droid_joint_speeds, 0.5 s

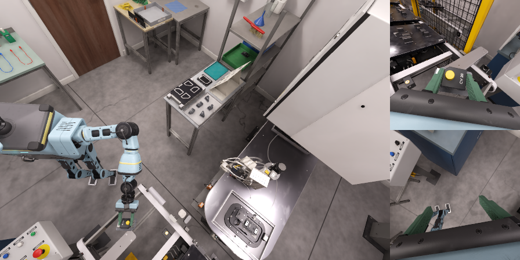R joints 54 108 -21 139 -74 82 41, 279 -394 314, 28 0 -96, -1 -100 0, 110. L joints 29 111 -45 107 6 1 -83, 457 578 248, 87 -6 -48, -7 -100 -1, 51. Torso joints 506. Base. Camera 415 819 1337, -45 13 -88, 2 99 14

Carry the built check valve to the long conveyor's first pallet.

[0.00, 0.00, 0.01, 0.00, 0.00, 0.00, 0.01, 0.00, -0.22, -0.44, 0.70, 0.32, 0.75, -1.70, -0.41, 0.62, 0.000, 0.000, 0.000, 0.000]
